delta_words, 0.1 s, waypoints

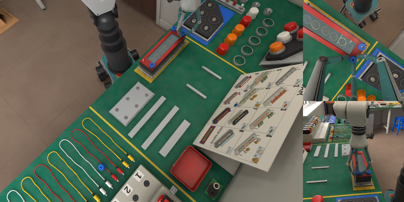R 147 618 588, 0 100 0, 60 0 80, 25, tips 0 -20 199, 16 9 199, -16 10 199. Base. Camera 1483, -1 93 36, 100 1 0

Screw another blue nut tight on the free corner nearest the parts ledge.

R right 0 ccw 1 open 5t500499500i503502500m497501500 B500500500
